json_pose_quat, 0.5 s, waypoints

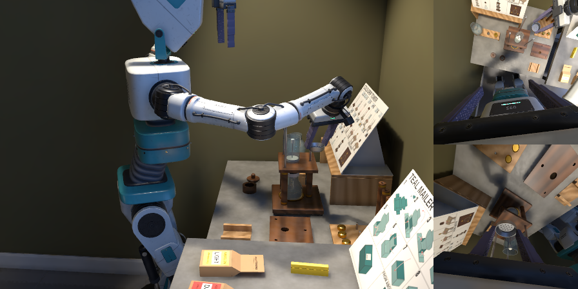R 561 -241 1009, -3 50 -87, -100 -7 -1, 58. L 303 4 1351, 0 0 -100, 0 -100 0, 128. Base. Camera -124 -1603 1555, 22 91 -34, 97 -24 -3
{"right": {"position": [0.561, -0.241, 1.009], "rotation": [0.178, -0.708, 0.658, 0.186], "gripper": 0.058}, "left": {"position": [0.303, 0.004, 1.351], "rotation": [0.000, 1.000, 0.000, 0.000], "gripper": 0.128}, "base": [0.000, 0.000, 0.000]}

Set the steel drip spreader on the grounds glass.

{"right": {"position": [0.528, -0.172, 1.044], "rotation": [0.169, -0.738, 0.623, 0.194], "gripper": 0.049}}
